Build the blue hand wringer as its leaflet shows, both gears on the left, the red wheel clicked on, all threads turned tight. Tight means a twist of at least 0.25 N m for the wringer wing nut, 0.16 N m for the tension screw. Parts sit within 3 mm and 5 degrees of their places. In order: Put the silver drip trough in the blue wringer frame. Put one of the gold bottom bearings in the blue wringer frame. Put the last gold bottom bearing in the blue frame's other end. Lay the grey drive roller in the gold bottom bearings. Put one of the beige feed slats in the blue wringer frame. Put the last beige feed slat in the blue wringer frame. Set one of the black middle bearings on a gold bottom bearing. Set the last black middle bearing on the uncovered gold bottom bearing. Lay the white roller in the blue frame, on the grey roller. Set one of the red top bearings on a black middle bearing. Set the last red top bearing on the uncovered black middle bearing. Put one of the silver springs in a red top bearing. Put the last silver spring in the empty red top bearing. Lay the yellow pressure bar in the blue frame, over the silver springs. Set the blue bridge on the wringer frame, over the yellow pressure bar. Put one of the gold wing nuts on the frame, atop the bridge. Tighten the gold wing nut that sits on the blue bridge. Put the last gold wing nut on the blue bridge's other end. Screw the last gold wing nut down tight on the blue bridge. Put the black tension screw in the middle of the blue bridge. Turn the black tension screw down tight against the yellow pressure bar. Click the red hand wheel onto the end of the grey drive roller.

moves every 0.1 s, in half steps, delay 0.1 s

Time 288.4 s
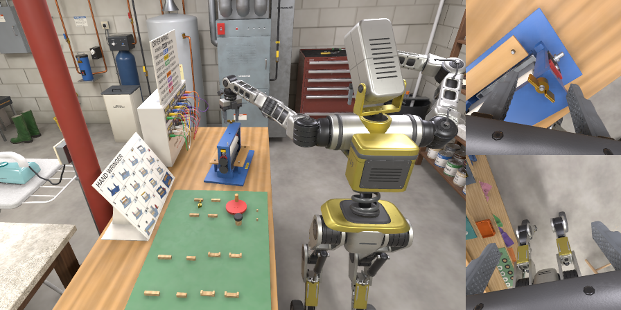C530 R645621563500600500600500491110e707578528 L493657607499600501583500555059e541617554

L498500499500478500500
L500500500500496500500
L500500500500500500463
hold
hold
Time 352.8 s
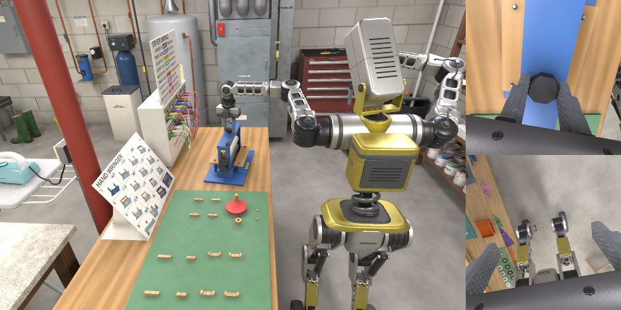C530 R645621563500600500600500491110e707577528 L490655576500600500591500459032e560600556

L499500497498610504500
L499500497497608501500
L498500499497600501500
L498500499499564502500
L498500499499524502500
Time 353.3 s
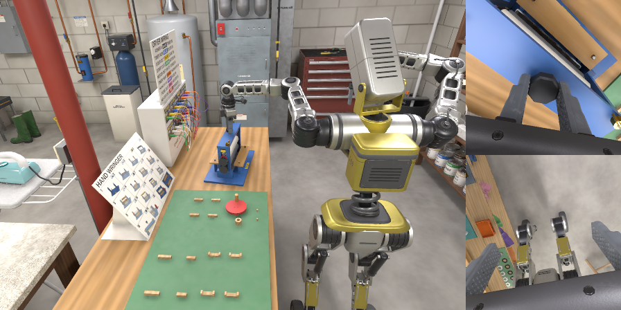C530 R645621563500600500600500491110e707577528 L490655576499600501517501401032e560597555

hold
hold
L498500499499500502518
hold
hold
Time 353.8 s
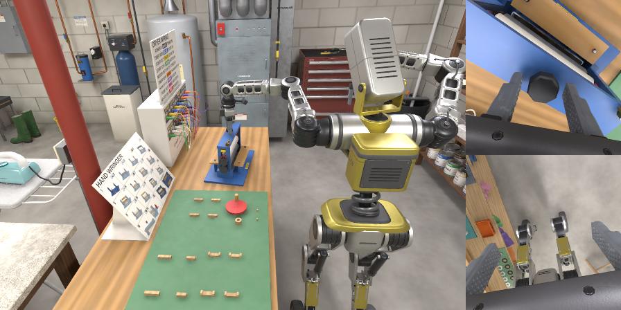C530 R645620563500600500600500491110e707577528 L490655576499600500514501401050e560597555

hold
L500498500500498500500
L500500500500486500500
L500500500500466500500
L502500501500434500500
L502500501501406498500
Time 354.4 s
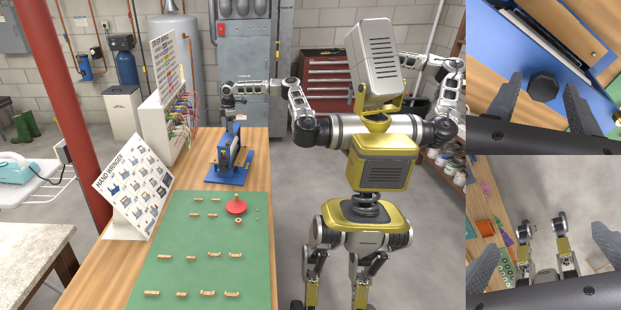C530 R645620563500600500600500491110e707577528 L490655576499600500532500405050e560598556

L500500500501392498500
L498502499502390501500
L500500500502390501500
L502500501502390501500
L500500500500388500500
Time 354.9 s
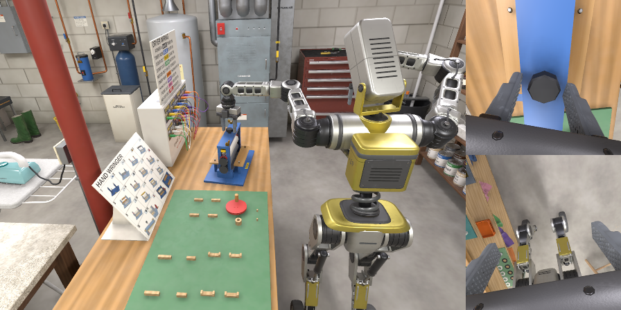C530 R645620563500600500600500491110e707577528 L490655576499600500594501466050e560600556

L500500500500388500500
L500500500502390501500
L500500500502390501500
L500500500502390501500
L500500500500390500500
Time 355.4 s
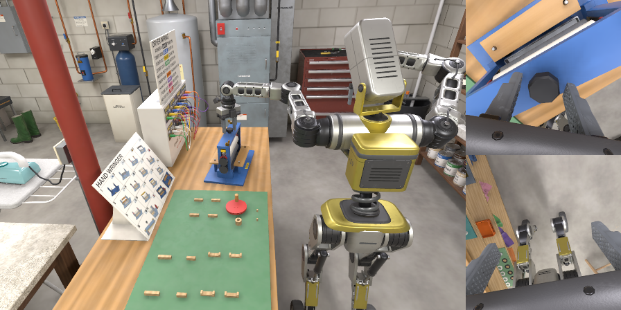C530 R645620563500600500600500491110e707577528 L490655576499600500577501563050e560603557

L500500500500388500500
L500500500502388501500
L500500500502390501500
L500500500500390500500
L500500500500390500500
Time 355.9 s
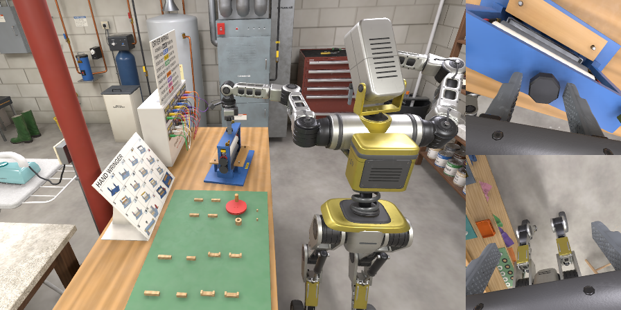C530 R645620563500600500600500491110e707577528 L490655576499600500485500599050e560605557

L500502500502390501500
L500500500502388501500
L500500500500388500500
L500500500500390500500
L500500500502390501500
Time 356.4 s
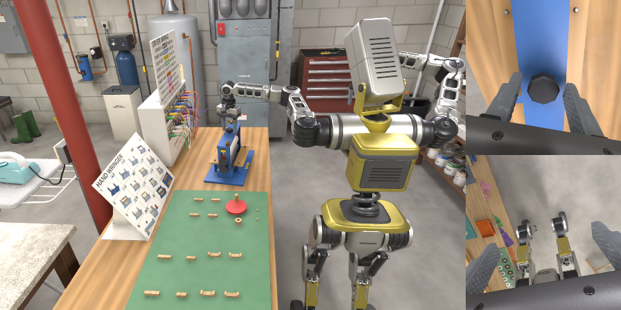C530 R645620563500600500600500491110e707577528 L490655576499600499404500528050e560607557

L500500500502390501500
L500500500502388501500
L500500500502388501500
L500500500500398500500
L500500500500436500500
